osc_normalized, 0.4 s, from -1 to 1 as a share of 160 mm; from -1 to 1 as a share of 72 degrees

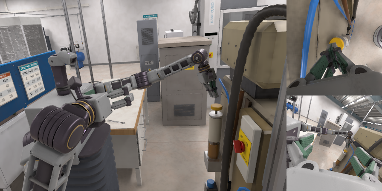R 362 -320 1535, 20 98 -7, 97 -19 16, 112. L 797 192 1320, 34 -11 -93, -86 -43 -27, 0. Camera 520 -848 1729, -11 93 -36, 99 9 -8

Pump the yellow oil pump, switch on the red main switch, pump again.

[-0.003, 0.002, 0.001, 0.000, 0.000, 0.000, -1.00, 0.072, 0.005, -0.091, 0.050, -0.012, -0.007, 1.00]
